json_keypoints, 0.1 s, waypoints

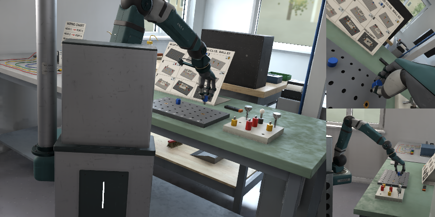R 404 -384 940, 0 -1 -100, 65 -76 0, 14, tips 15 33 125, 22 62 126, 4 62 125. Base. Camera -976 -55 1272, 96 -10 -28, -8 -99 9
{"arm": {"points": [404.2, -383.6, 1059.5, 392.8, -371.4, 939.5, 414.9, -397.1, 939.6], "thumb": [14.9, 32.7, 124.6], "index": [22.1, 61.5, 125.9], "middle": [4.3, 61.6, 124.7]}, "base": [0.0, 0.0, 0.000]}

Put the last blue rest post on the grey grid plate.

{"arm": {"points": [419.7, -373.1, 1044.5, 413.7, -365.9, 924.4, 426.5, -381.3, 924.5], "thumb": [16.9, 49.5, 119.5], "index": [20.1, 50.0, 121.8], "middle": [4.2, 58.7, 124.3]}, "base": [0.3, 0.0, 0.000]}
